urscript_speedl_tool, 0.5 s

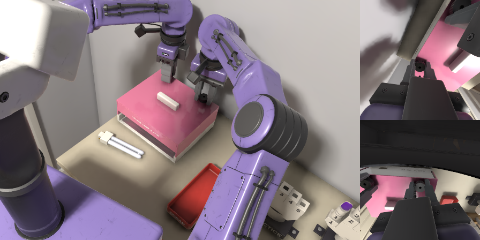R 138 641 646, 0 100 0, 92 0 -40, 26. L 36 641 728, 0 100 0, -34 0 -94, 26. Base. Camera 749, 8 75 65, 99 -11 0

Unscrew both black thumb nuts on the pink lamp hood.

speedl(in_tool([0.000, 0.000, 0.000, 0.00, 0.00, -2.14]), a=5) # right
rq_move(208) # right
speedl(in_tool([0.000, 0.001, 0.000, 0.00, 0.00, -2.14]), a=5) # left
rq_move(208) # left
set_base([0.000, 0.000, 0.000])
